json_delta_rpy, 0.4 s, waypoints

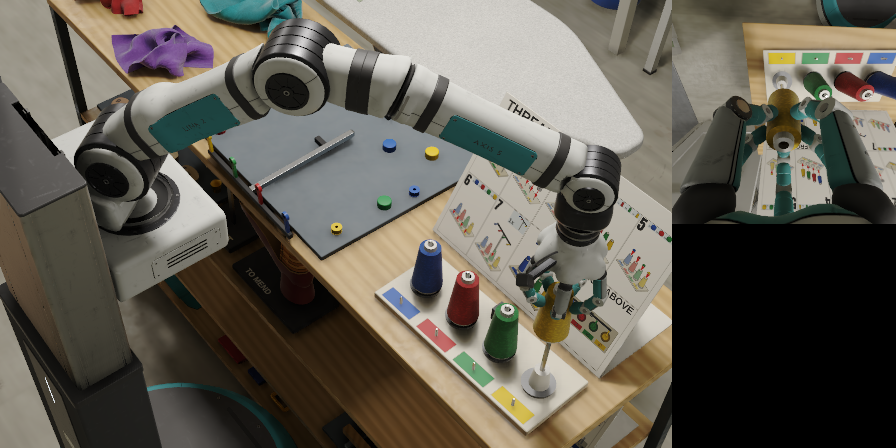R 474 -530 1081, 0 1 -100, 79 62 0, 35, tips 0 -25 146, 25 -8 145, 15 20 146, -16 21 146, -24 -8 145. Base. Camera -344 -1069 2259, 41 54 -74, 80 -60 0

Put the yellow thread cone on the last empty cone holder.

{"arm": {"position": {"x": -0.7, "y": -5.8, "z": -8.7}, "rotation": {"roll": -0.8, "pitch": 0.0, "yaw": 0.4}, "grip": 0.12, "thumb": {"thumb_x": 0.0, "thumb_y": 11.7, "thumb_z": -5.8}, "index": {"index_x": -15.9, "index_y": 5.7, "index_z": -7.9}, "middle": {"middle_x": -8.2, "middle_y": -10.3, "middle_z": -6.4}, "ring": {"ring_x": 10.0, "ring_y": -13.6, "ring_z": -7.7}, "little": {"little_x": 14.9, "little_y": 2.2, "little_z": -7.0}}, "base": {"forward": 0.0, "left": 0.7, "turn_left": 0.0}}
